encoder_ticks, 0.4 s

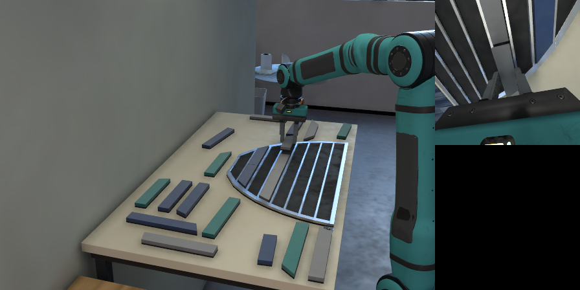R joints 41 4 107 0 69 40, 528 -405 850, 0 1 -100, 99 15 0, 32. Camera 70 1096 1449, 41 -84 -37, -90 -44 -1
2515,2095,3263,2053,2834,2506,32

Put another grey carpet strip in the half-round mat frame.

2513,2099,3274,2048,2823,2516,0
